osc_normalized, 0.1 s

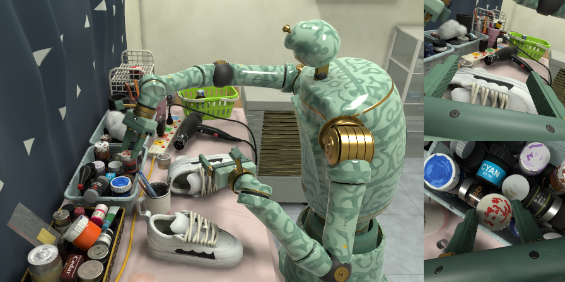R 742 36 140, 34 34 -88, 69 -73 -1, 46. L 466 132 189, 40 -92 -2, -92 -40 -2, 92. Camera 509 1079 770, -2 -87 -49, -100 1 2

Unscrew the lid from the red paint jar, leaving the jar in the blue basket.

[-0.014, 0.003, 0.130, 0.000, 0.002, -0.027, 0.34, 0.004, -0.011, -0.001, 0.000, 0.000, 0.007, -0.68]
